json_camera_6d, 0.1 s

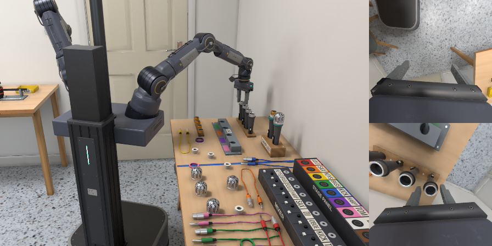R 336 -125 1886, 0 92 38, -56 -32 76, 49. L -681 -314 1919, 0 92 38, -96 -10 24, 110. Base. Camera 734, 0 -92 -38
{"right": {"position": [0.336, -0.125, 1.886], "rotation": [-0.826, 0.215, -0.521, -0.563, -0.316, 0.764], "gripper": 0.049}, "left": {"position": [-0.681, -0.314, 1.919], "rotation": [-0.265, 0.368, -0.891, -0.964, -0.102, 0.245], "gripper": 0.110}, "base": [0.000, 0.000, 0.000]}

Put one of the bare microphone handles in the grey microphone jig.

{"right": {"position": [0.336, -0.125, 1.886], "rotation": [-0.826, 0.215, -0.521, -0.563, -0.316, 0.764], "gripper": 0.019}, "left": {"position": [-0.681, -0.314, 1.919], "rotation": [-0.265, 0.369, -0.891, -0.964, -0.101, 0.245], "gripper": 0.110}, "base": [0.000, 0.000, 0.000]}
